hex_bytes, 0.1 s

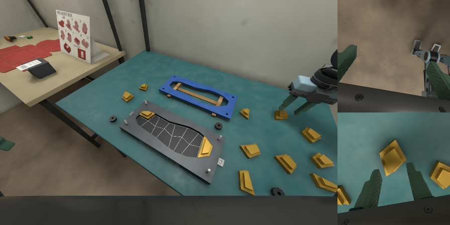R 468 333 279, 1 100 -2, 88 -1 -47, 40. L -452 260 106, 0 100 -1, 100 0 0, 110. Base. Head 0 52. Camera 386, 0 78 62, 100 0 0

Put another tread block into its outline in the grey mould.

8067FF8148007FF80EA34800800800800800800000800800800800800
